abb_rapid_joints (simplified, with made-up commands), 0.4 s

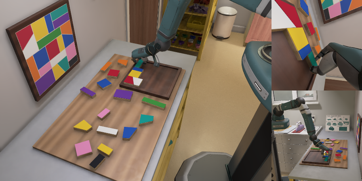R joints 40 68 96 -33 -38, 520 -403 45, -2 -47 -88, 98 -19 7, 14, tips 16 25 124, 15 64 125, 7 45 64. Torso joints 763. Base. Camera 492 621 746, 3 -75 -66, -100 -5 0
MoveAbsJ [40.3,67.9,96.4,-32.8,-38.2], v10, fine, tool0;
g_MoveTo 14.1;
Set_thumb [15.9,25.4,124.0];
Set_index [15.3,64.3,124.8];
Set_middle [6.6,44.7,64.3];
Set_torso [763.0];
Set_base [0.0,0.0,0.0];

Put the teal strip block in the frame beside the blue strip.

MoveAbsJ [40.3,67.9,96.4,-32.8,-38.1], v10, fine, tool0;
g_MoveTo 24.2;
Set_thumb [15.8,18.2,124.1];
Set_index [15.2,73.6,124.9];
Set_middle [6.6,44.7,66.3];
